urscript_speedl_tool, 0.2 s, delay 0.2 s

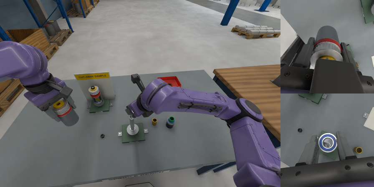R -31 390 290, -39 82 42, 73 0 68, 40. L -282 348 244, 0 100 0, 51 0 86, 55. Base. Head -7 46. Camera 594, 0 72 70, 100 0 0

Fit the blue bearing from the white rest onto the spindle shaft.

speedl(in_tool([-0.001, 0.002, -0.001, 0.00, 0.00, 0.00]), a=5) # right
rq_move(174) # right
speedl(in_tool([0.000, 0.000, 0.000, 0.00, 0.00, 0.00]), a=5) # left
rq_move(133) # left
set_base([0.000, 0.000, 0.00])
set_head([0.00, 0.00])
